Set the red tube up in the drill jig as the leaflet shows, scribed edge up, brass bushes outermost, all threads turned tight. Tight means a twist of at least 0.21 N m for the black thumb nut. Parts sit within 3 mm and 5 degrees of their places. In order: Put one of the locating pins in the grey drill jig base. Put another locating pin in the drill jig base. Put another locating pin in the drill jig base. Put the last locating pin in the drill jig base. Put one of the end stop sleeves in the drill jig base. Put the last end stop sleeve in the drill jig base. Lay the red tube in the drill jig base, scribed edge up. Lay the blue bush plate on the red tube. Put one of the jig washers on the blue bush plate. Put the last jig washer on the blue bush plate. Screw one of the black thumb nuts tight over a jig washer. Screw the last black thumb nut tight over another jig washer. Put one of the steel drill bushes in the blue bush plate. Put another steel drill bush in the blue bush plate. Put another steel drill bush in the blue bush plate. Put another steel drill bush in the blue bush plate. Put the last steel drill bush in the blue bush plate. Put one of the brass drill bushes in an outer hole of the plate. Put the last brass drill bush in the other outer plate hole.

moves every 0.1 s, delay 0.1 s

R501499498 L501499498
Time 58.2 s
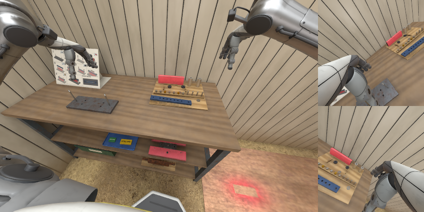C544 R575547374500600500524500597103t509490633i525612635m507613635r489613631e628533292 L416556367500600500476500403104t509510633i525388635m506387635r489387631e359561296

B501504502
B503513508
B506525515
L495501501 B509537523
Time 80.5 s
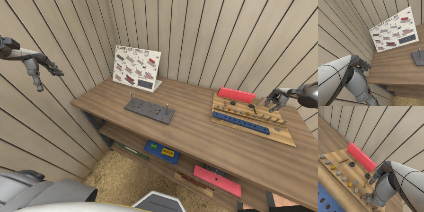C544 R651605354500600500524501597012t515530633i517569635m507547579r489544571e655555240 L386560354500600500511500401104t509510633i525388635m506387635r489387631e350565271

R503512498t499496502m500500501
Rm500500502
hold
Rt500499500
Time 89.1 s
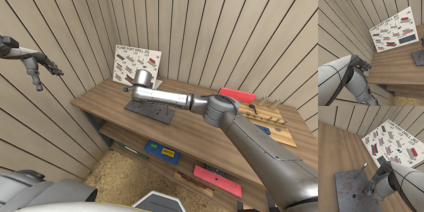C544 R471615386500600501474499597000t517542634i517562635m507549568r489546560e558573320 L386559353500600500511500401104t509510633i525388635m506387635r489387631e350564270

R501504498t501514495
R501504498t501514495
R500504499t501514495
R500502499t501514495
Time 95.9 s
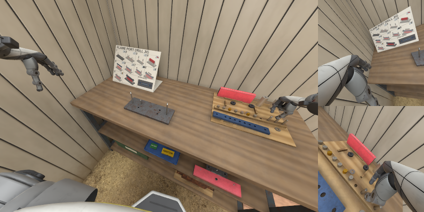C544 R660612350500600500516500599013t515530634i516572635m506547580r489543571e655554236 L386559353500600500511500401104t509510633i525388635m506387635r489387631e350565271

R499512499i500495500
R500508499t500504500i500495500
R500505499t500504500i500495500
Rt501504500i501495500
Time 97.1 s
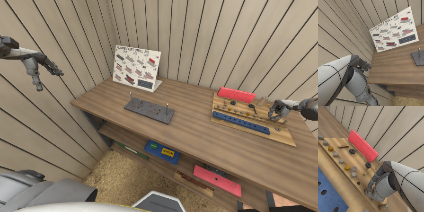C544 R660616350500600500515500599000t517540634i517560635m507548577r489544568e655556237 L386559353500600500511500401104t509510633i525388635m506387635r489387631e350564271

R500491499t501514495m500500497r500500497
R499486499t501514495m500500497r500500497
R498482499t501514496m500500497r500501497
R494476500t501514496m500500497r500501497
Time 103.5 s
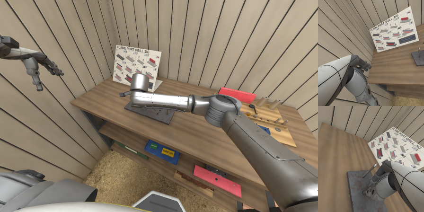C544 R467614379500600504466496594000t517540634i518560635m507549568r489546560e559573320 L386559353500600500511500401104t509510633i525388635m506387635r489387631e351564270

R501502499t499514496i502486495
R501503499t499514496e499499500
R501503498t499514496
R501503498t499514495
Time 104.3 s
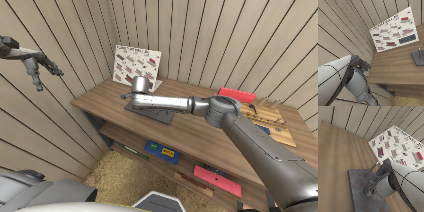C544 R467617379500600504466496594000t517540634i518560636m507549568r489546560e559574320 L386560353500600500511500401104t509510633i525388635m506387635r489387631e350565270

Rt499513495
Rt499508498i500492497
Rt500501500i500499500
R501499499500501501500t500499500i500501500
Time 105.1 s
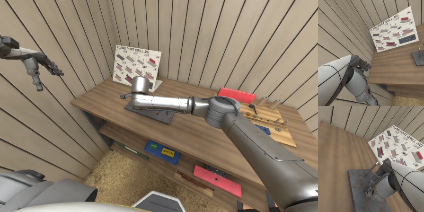C544 R467617379499600504467496594002t516538634i518563636m507549568r489546560e560575320 L386560353500600500511500401104t509510633i525388635m506387635r489387631e351565270

R501496498t499492500i499509499m500498504r500498505
R501494499t499492500i499509500m500499504
R501493499t499495500m500499508r500499507
R501491499i499502500m500500505r500499506
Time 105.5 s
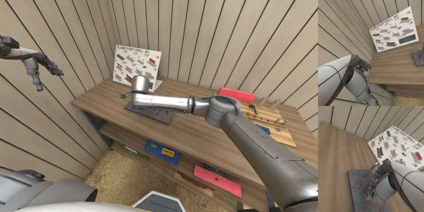C544 R467615379499600504467496594014t515529634i517572636m507547573r489544565e560574320 L386560353500600500511500401104t509510633i525388635m506387635r489387631e351565270

R501488499m500500502r500499505
R502482498m500500502r500499503
R505475498
R513470497500501500500m500500502r500500501
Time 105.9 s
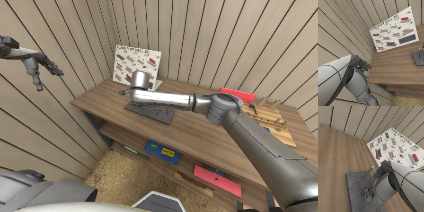C544 R468608378499600504467496594014t515529634i517572636m507547577r489543571e561570321 L386560353500600500511500401104t509510633i525388635m506387635r489387631e351564270

R527468495500502500500m500500502e521482503
R540470493500502499500m499500502
R550477491499503499500m499500502
R554485490499503500500m500500502
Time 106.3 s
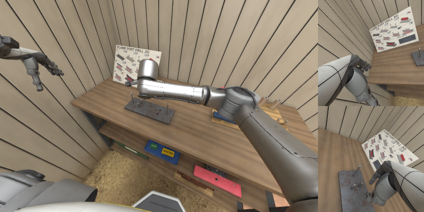C544 R482597376500600504470496595014t515529634i517573636m506547579r489543571e574565321 L386560353500600500511500401104t509510633i525388635m506387635r489387631e350565270

R556491490499503500500
R557495490499504499500e547500487
R557498490499504499500e547500484
R557500490499504500500e546502481
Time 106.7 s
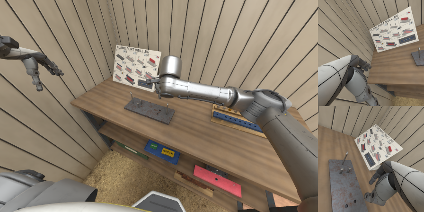C544 R506594372499600504475496597014t515529634i517573636m507547580r489543571e595565315 L386559353500600500511500401104t509510633i525388635m506387635r489387631e350565270

R558502490498504500500
R558503490498505499500
R557503490499505499500
R557503490499505500500
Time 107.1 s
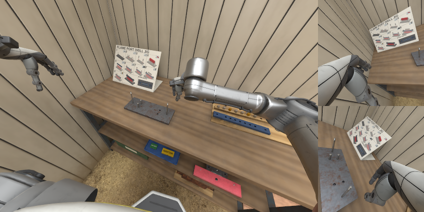C544 R530595368500600503481497598014t515529634i517573636m507547580r489543571e614567305 L386559353500600500511500401104t509510633i525388635m506387635r489387631e350565270

R557504490499505500500e539499469
R558504490499505499500
R557503490499505499500
R556503490499505500500
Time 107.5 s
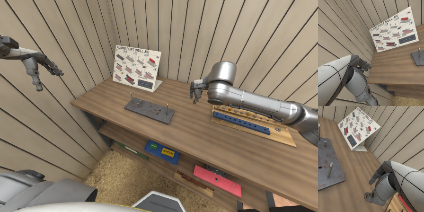C544 R554597365500600502489498599014t515529634i517573636m507547580r489543571e630567290 L386559353500600500511500401104t509510633i525388635m506387635r489387631e350565271

R556502490499505500500
R557503490499505500500
R557503490499505500500e526492461
R556503490500505500500e522489463
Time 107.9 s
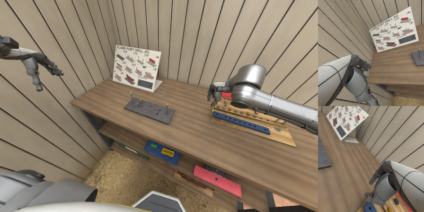C544 R578598361500600501496499600014t515529634i517573636m507547580r489543571e643565273 L386559353500600500511500401104t509510633i525388635m506387635r489387631e350565271

R556502490500505499500
R557502490499505499500
R557503490499505500500
R557503490500505500500
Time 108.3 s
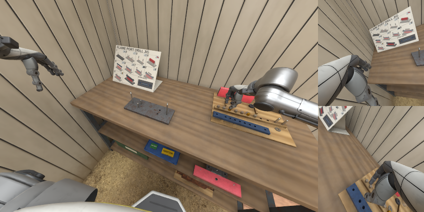C544 R601600357500600501503499600014t515529634i517573636m507547580r489543571e650560257 L386559353500600500511500401104t509510633i525388635m506387635r489387631e350565271

R556503490500504500500
R556503490500504500500
R556502490500504500500
R556503490500504499500e505486477
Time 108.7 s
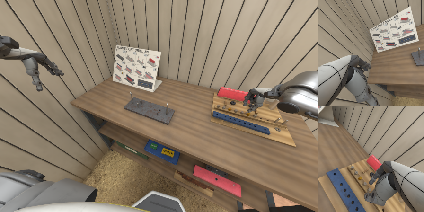C544 R625601353500600500509500600014t515529634i517573636m507547580r489543571e654555244 L386559353500600500511500401104t509510633i525388635m506387635r489387631e350565271

R556502490500504499500
R557502490500504500500
R556503490500503500500
R554504491500502499500
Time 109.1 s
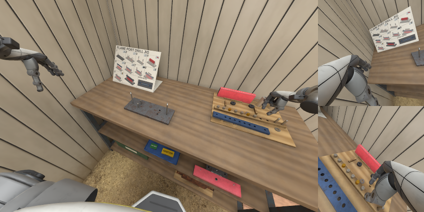C544 R649603349500600500514500599014t515529634i517573636m507547580r489543571e655551236 L386560353500600500511500401104t509510633i525388635m506387635r489387631e350565271

R550506491500502499500
R540511492
R527515494
R514513497
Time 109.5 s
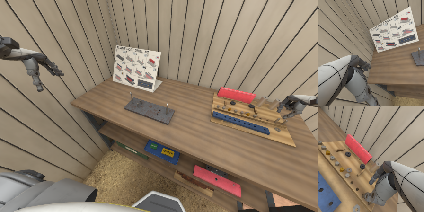C544 R666608347500600500515500599014t515529634i517573636m507547580r489543571e655551234 L386560353500600500511500401104t509510633i525388635m506387635r489387631e350565271

R505507498
hold
hold
hold
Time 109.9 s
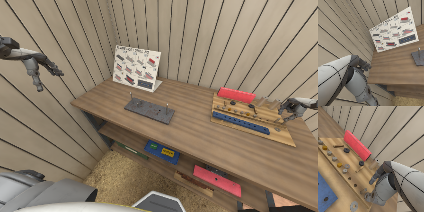C544 R668610346500600500516500599014t515529634i517573636m507547580r489543571e655552233 L386560353500600500511500401104t509510633i525388635m506387635r489387631e350565271

hold
hold
R498499500
hold
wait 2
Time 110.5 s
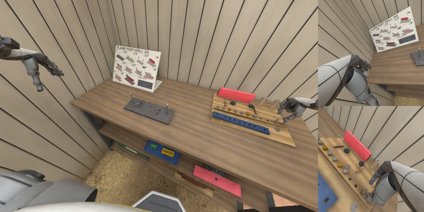C544 R667610347500600500516500599014t515529634i517573636m507547580r489543571e655552234 L386560353500600500511500401104t509510633i525388635m506387635r489387631e350565271

R500506499t501503500i500497500
R500512499t501505500i500495500
R500514499500500501500i500495500
R500511499t500504500i500494500
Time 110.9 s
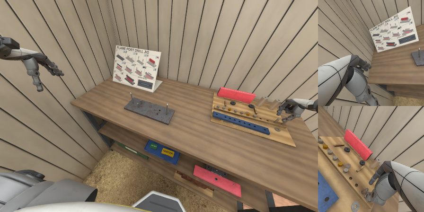C544 R667613347500600500516500599009t516532634i517569636m507547580r489543571e655554234 L386560353500600500511500401104t509510633i525388635m506387635r489387631e350565271

R499508499t501504500i501494500
R499505499t501504500i501494500
Rt501504500i501494500
Rt500504500i500494500
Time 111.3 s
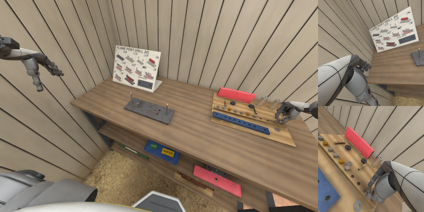C544 R667617347500600500516500599001t516537634i517562636m507547580r489543571e655555234 L386560353500600500511500401104t509510633i525388635m506387635r489387631e350565271

R500499499t500500499i500498499
Rt500505498i501493497m500500499r500500499
Rt501511496i502489495m500500497r500500497
Rt501515495i502487495m500500496
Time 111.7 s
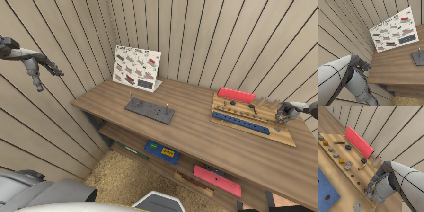C544 R667617347500600500516500599000t516537634i517559635m507547580r489543571e655555234 L386560353500600500511500401104t509510633i525388635m506387635r489387631e350565271

Rt501515495r500500497
Rt501514496m500500497r500500497
R500495499t501513496m500500497r500500497
R500490499t501513496i502487495m500500497r500500497
